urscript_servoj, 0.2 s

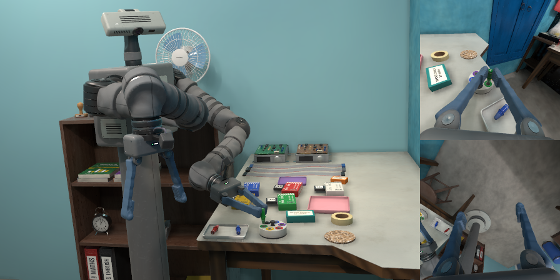R joints 81 8 72 82 49 138 68, 446 -638 219, 0 0 -100, -45 -89 0, 124. L joints 60 -7 -105 83 10 -87 -58, 557 -244 73, 89 -36 -27, -38 -92 -4, 10. Camera 952 -1456 544, -40 90 -19, 92 39 -7
servoj([1.4224, 0.1392, 1.2503, 1.4261, 0.8619, 2.4049, 1.1827]) # right
rq_move(0) # right
servoj([1.0551, -0.1233, -1.8333, 1.4493, 0.1672, -1.5116, -1.0102]) # left
rq_move(234) # left

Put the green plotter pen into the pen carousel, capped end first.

servoj([1.4225, 0.1391, 1.2507, 1.4273, 0.8615, 2.4046, 1.1819]) # right
servoj([1.0509, -0.1271, -1.8382, 1.4319, 0.1697, -1.4943, -1.0117]) # left
rq_move(254) # left
